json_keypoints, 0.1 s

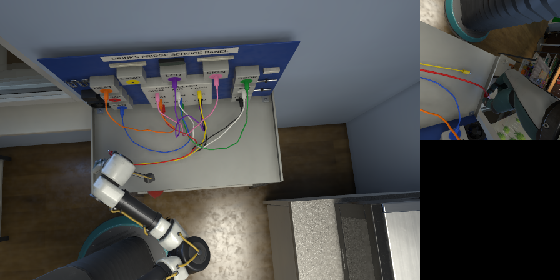R 409 -321 145, 71 -12 -70, -41 73 -54, 1, tips 17 36 124, 16 58 126, 7 45 62, -10 43 55, -22 42 51. Base. Camera 142 -557 1270, 16 -7 -98, -41 -91 0
{"arm": {"points": [323.9, -307.3, 228.4, 413.2, -329.2, 150.6, 404.5, -313.7, 139.2], "thumb": [16.9, 35.6, 124.3], "index": [15.7, 58.5, 125.8], "middle": [6.7, 45.0, 62.2], "ring": [-9.9, 43.5, 55.4], "little": [-21.9, 42.0, 50.5]}, "base": [0.0, 0.0, 0.000]}

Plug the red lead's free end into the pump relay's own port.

{"arm": {"points": [341.5, -291.4, 231.3, 430.1, -335.0, 162.4, 424.6, -320.8, 149.3], "thumb": [17.9, 54.6, 117.3], "index": [18.7, 40.5, 118.8], "middle": [6.7, 45.1, 62.2], "ring": [-10.0, 43.7, 55.3], "little": [-21.6, 42.1, 50.5]}}
